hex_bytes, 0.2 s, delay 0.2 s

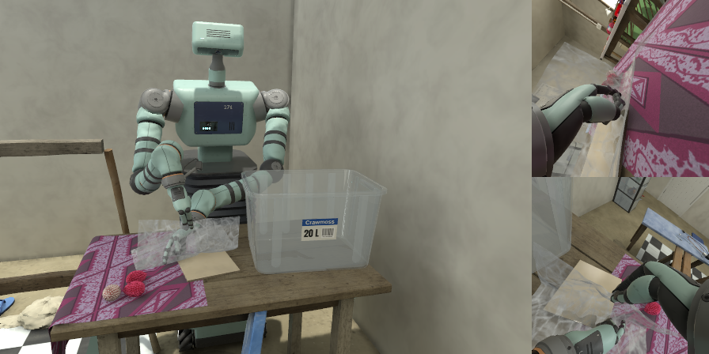R -206 380 947, 17 94 30, 23 26 -94, 0, tips 11 36 105, 14 45 106, 5 38 53. L -246 507 978, 4 94 -35, 50 29 82, 0, tips 28 -66 79, 24 -92 102, 5 -34 53. Camera 1109, 0 24 97, 100 -2 0

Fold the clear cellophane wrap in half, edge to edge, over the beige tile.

7FA7848187337EB77EFED800800800800800800800800800800800800800800800FFF800800800800800800800800800
